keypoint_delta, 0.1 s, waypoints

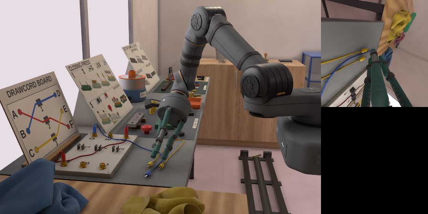R -6 406 1026, -30 60 -74, 69 -40 -60, 25. Base. Camera 457, 0 25 97, 100 0 0

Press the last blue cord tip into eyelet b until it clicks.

R485509474500502502500502502 B500500500
